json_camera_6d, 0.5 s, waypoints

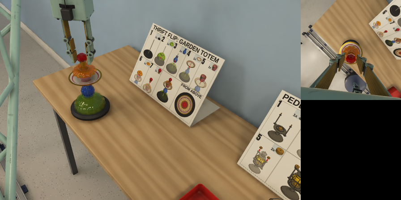R -261 -166 1047, -1 77 64, 98 12 -14, 50. Base. Camera 807, 1 -77 -64
{"arm": {"position": [-0.261, -0.166, 1.047], "rotation": [0.184, -0.630, 0.754, 0.983, 0.122, -0.137], "gripper": 0.050}, "base": [0.000, 0.000, 0.000]}

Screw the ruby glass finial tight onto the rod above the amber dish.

{"arm": {"position": [-0.261, -0.166, 1.047], "rotation": [0.134, -0.629, 0.766, 0.991, 0.090, -0.100], "gripper": 0.010}, "base": [0.000, 0.000, 0.000]}
